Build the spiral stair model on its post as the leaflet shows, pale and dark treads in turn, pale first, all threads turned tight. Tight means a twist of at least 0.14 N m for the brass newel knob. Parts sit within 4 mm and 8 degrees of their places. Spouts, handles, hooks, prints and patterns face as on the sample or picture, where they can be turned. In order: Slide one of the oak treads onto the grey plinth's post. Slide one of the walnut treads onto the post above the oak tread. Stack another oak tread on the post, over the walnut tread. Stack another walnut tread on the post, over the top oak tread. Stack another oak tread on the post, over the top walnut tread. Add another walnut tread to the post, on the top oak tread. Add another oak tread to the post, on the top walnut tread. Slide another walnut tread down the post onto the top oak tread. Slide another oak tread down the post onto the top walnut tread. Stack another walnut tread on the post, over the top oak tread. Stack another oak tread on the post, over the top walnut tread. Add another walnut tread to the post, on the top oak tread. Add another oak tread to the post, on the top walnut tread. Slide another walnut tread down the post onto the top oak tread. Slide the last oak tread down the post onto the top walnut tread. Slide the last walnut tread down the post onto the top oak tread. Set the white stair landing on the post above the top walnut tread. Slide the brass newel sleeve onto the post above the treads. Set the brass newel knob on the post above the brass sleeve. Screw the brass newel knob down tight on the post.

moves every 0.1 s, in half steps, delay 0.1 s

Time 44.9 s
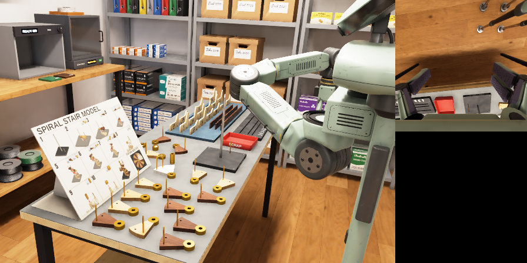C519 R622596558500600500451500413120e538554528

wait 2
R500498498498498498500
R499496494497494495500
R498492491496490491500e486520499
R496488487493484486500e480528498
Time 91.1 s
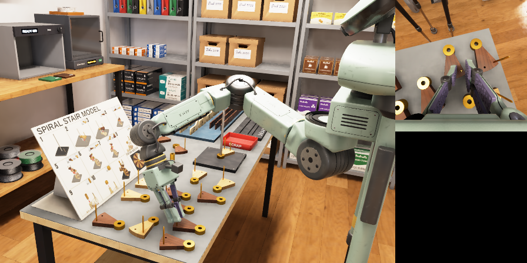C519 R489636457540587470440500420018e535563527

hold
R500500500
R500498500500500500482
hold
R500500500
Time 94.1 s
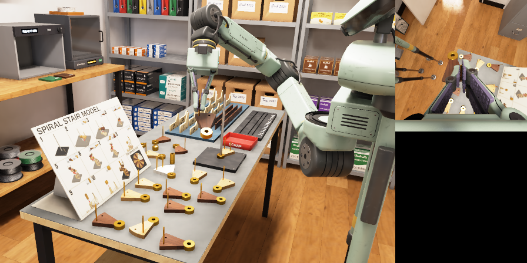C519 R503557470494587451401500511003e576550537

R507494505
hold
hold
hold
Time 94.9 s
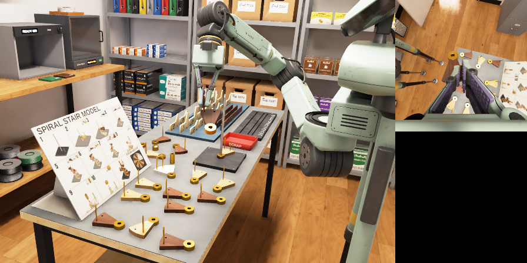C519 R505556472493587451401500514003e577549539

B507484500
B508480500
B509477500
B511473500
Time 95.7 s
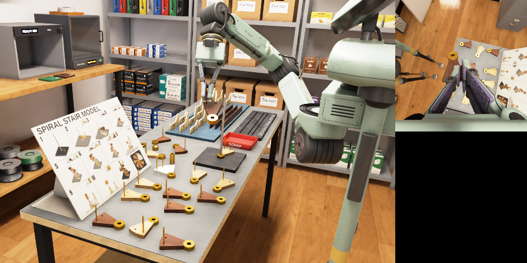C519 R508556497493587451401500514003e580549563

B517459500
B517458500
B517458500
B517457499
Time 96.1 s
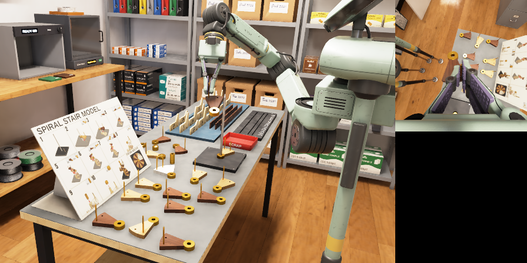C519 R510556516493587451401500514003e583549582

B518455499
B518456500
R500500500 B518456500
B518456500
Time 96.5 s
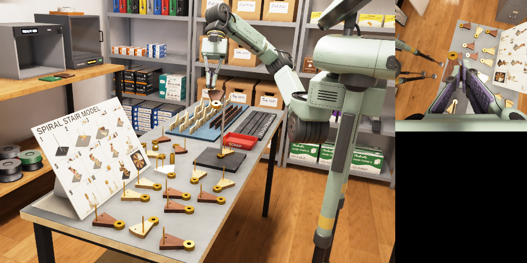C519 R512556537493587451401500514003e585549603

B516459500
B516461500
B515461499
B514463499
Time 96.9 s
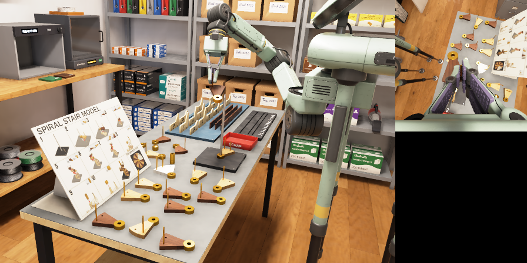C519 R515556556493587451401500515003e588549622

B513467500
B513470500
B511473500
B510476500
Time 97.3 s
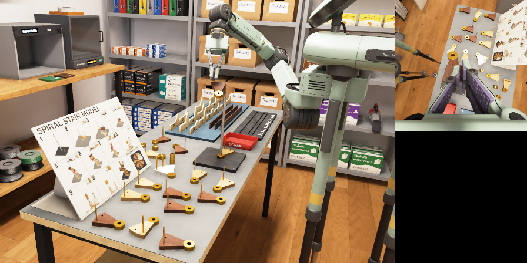C519 R516556571493587451401500515003e589549637

B508479500
B507483500
B505488500
B503492500
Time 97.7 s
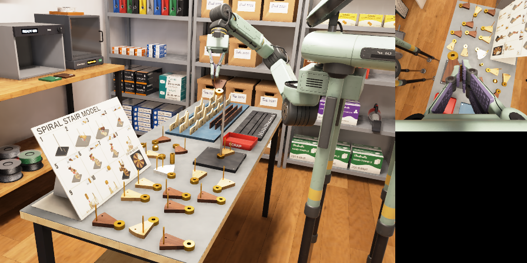C519 R517556579493587451401500515003e590549645

B502496500
hold
hold
hold
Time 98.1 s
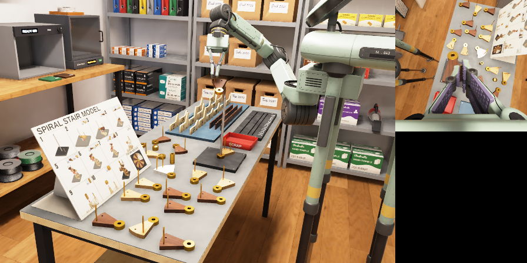C519 R517556580493587451401500515003e590549646

hold
hold
hold
R509496506500504500500
R520494514500510500500
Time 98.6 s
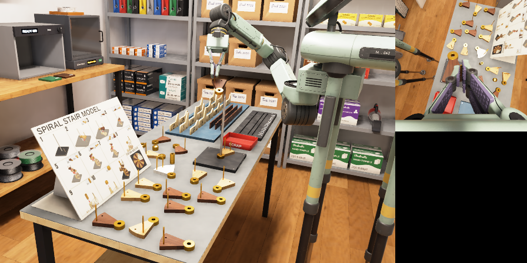C519 R518556581492587451401500516003e591549646

R539496528500520500500
R554500537500526500500
R553510539498526500500
R546518536498522500500
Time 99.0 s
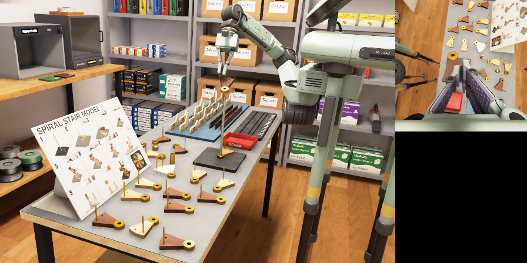C519 R528556588483587453406500533003e607553648

R527516526500514500500
R513510515500510498500
R505506505
R502502502e509496498
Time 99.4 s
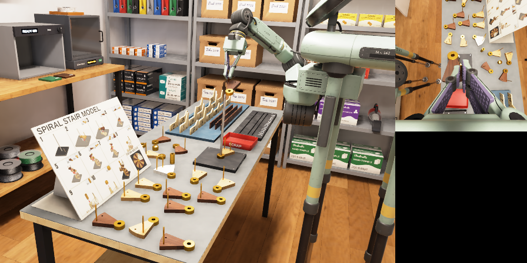C519 R532559591480587454409500540003e614555648

hold
hold
hold
R502496502498498502500
R503494507493498503500
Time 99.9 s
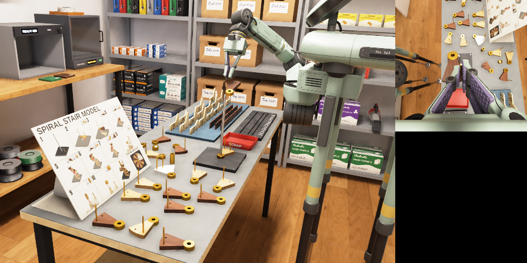C519 R532559592480587454408500540003e615555648

R504490513487496505500
R505488517480494508500
R508496520474492509500
R507504524472490509500
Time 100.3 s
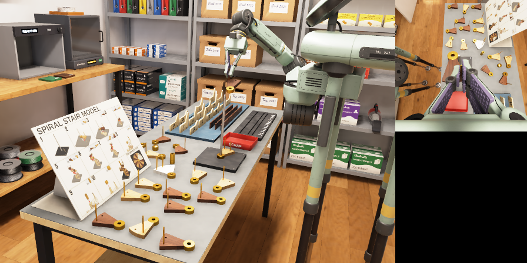C519 R533557595478580444407500537003e616565650

R507510524472490507500
R508512522476492507500
R507510518480494506500
R505506513483494505500
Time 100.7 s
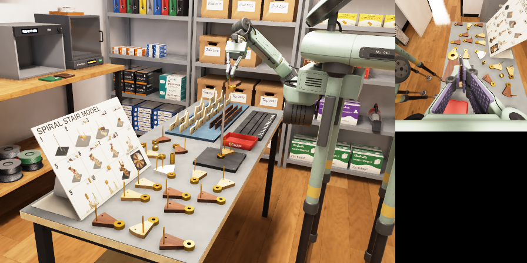C519 R535559600477566428405501531003e617579653

R504504509489496502500
R503504507494498501500
hold
hold
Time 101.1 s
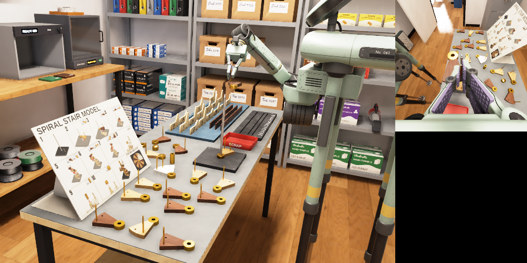C519 R536560601478560423404501528003e617583653

hold
R489502494
R478504487502498500500e487486502
R467508481504498499500e475482503
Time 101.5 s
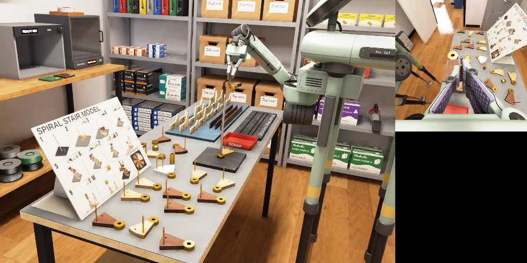C519 R534561601478560423404501528003e615582653

R464510478506498499500e469484504
R469516482
R480520488502500500500
R493522496
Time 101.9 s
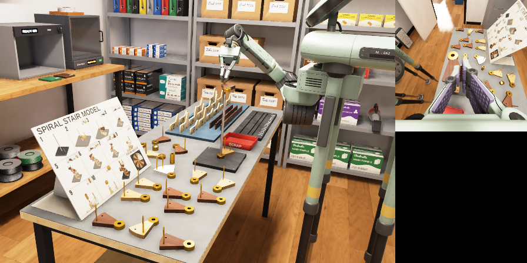C519 R527564597480563425404501526003e610581654

R498522500
R500520500
R500514500
hold
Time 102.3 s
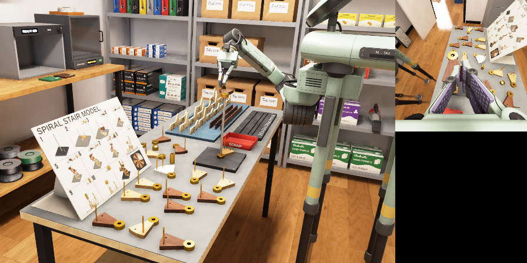C519 R527568596480563425404501527003e611584654

hold
hold
R500512500
R500526500500502500500
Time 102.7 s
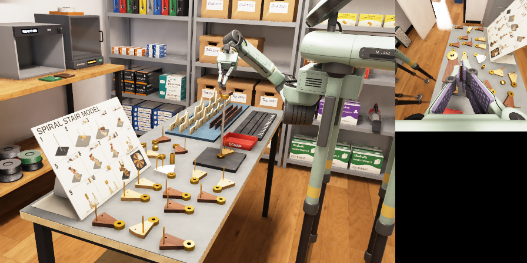C519 R527569596480563425404500527003e611584654

R500546500
R500564500e523538496
R500578500e524548494
R500582500502500500500
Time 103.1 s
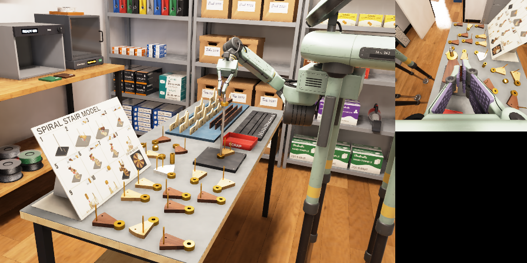C519 R527578596479563425404500528003e614590654

R500584500
R500584502
R502584502
R502582500
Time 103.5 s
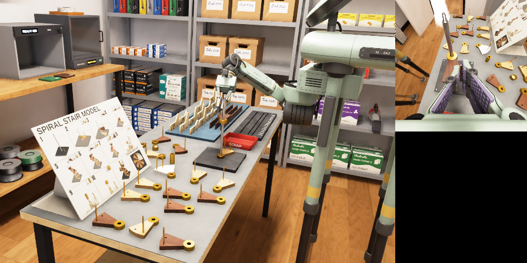C519 R527599596479563426404500527003e618606651

R500570500
R500554500e516528489
R500538502
R500522500
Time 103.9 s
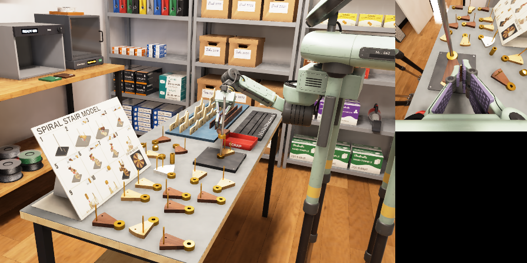C519 R527613596479564426404500528003e621613648

R500512500
hold
hold
hold
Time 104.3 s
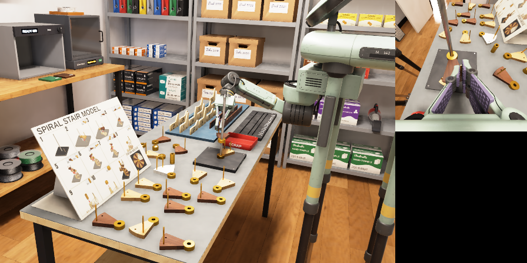C519 R527616596479564426404500528003e622614648

R502500500500502500500
R502504502500504500500
R502508502
R502510502500502500500
R500510500
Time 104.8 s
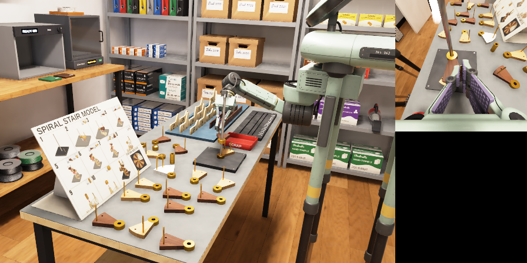C519 R527617596477564426404500529003e623615647

R500510500
hold
hold
hold
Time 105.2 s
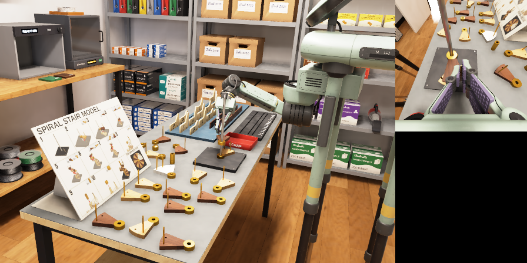C519 R527618596477564427405500530003e623616647

R500510500500500498500
R500522500502500498500
R500532500
R500538500504502499500
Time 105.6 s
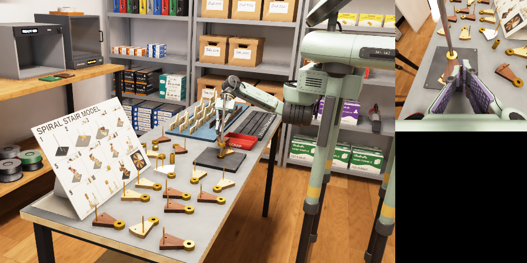C519 R527622596478565427404500530003e624618646

R500536500
R500528500502500498500
R500518500
R500512500502500500510
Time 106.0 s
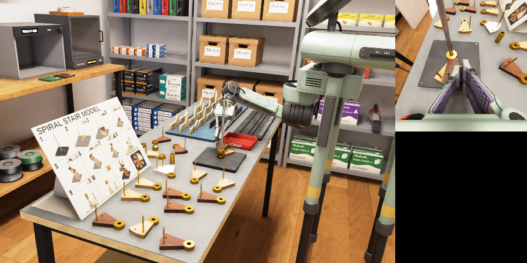C519 R527629596478567429405501530003e625620644

R500506500502500500506
hold
hold
hold
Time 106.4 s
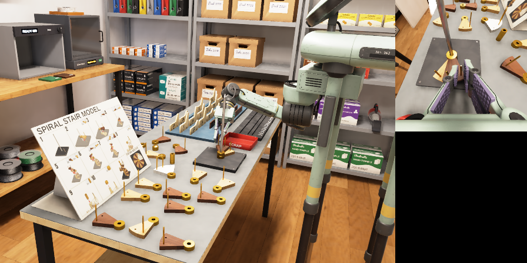C519 R527630596478567429405500530012e625620644

hold
R502492509
R506482520
R510470531
R507466536500498500506
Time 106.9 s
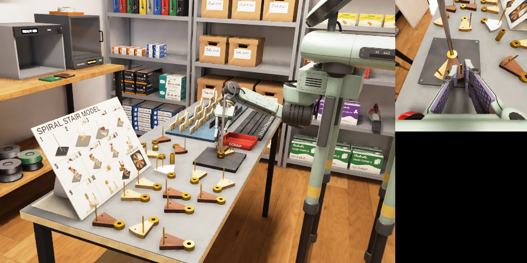C519 R528627599478567429405500530012e626618645

R484474531502494498500
R455488524505490497500
R425496520507486497500
R405498518511484498500
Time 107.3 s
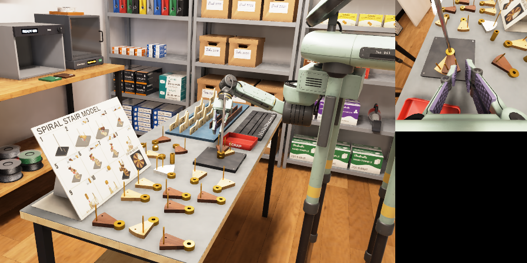C519 R522622605483569430403501525018e614612650

R396498510513482498500
R389498502514478501500
R394502491514476501500
R394504479516474501500
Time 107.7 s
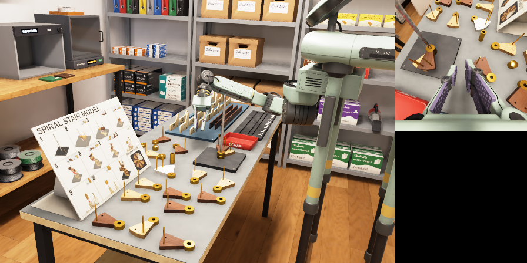C519 R499622607494575434400501509018e585602653

R398504468516474501500
R400504458516474503500
R403504452514474503500
R403502452514478503500
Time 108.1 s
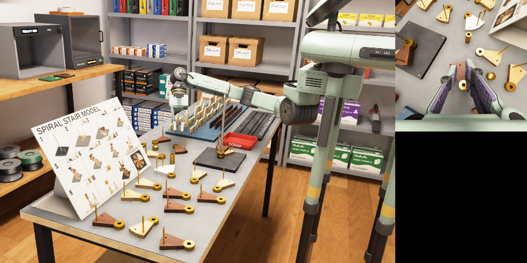C519 R480622601505581442400500491018e563595647

R401500454511480504500
R406502459507484504500
R419502466505488503500
R434502475505492503500
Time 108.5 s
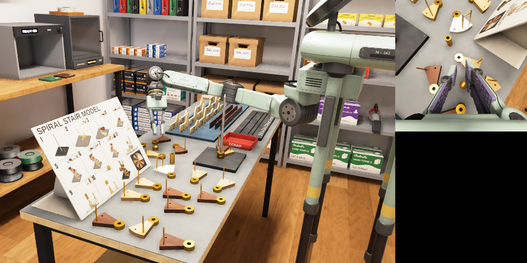C519 R457622591514585449403501475018e535587629

R454504485
R473504491504498503500
R488504498
R496502499
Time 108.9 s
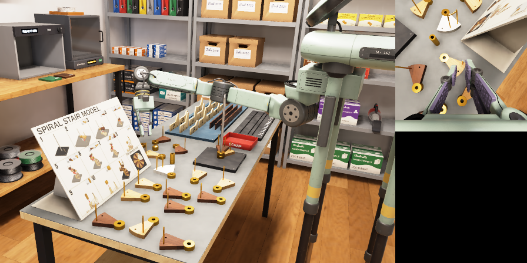C519 R448623588514587452404500471018e528585622

hold
hold
hold
R501510494
R502522488
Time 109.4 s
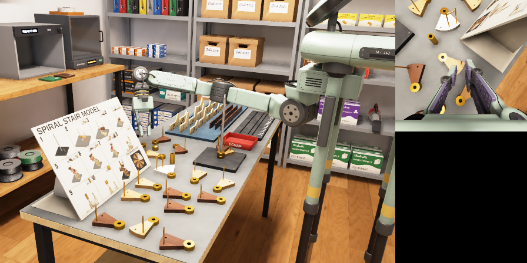C519 R448623588514587452404500472018e529585622

R506538481
R507548475
R507546475
R506536481
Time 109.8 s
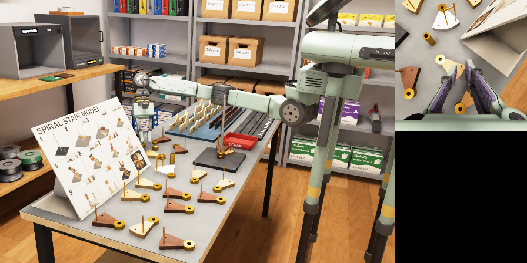C519 R449632583514587452404500471018e530591623

R505522487
R504514491
R501506496
hold
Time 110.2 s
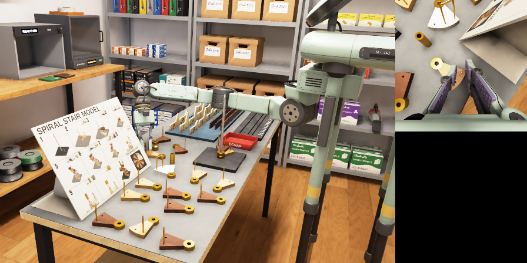C519 R450636580514587452404500471018e530593624

R500502500498500500482
R500500500
hold
hold
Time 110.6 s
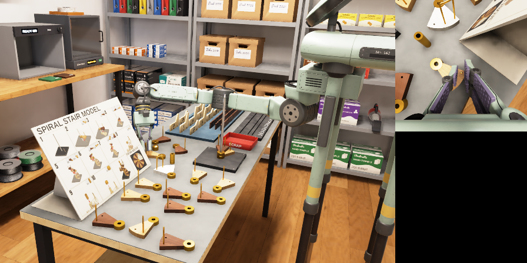C519 R450637580514586452404500472010e530593624

hold
hold
hold
hold
R500488500
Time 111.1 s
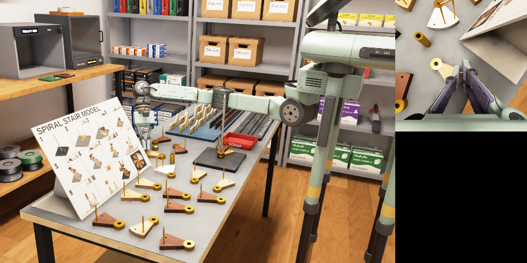C519 R450637580514586452404500471003e530593623

R502472500
R516454501500508500500
R534438503500516498500
R552424504500524498500
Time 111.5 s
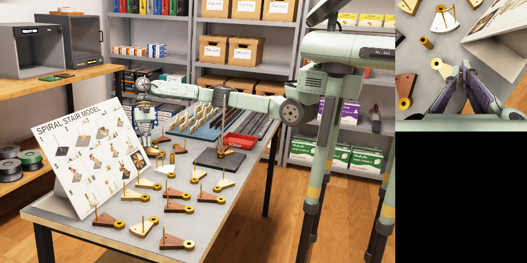C519 R451631580513587452404500474003e532591625

R560420504500528500500
R566418507498530500500
R570416508498532498500e577462554
R567418509498532498500
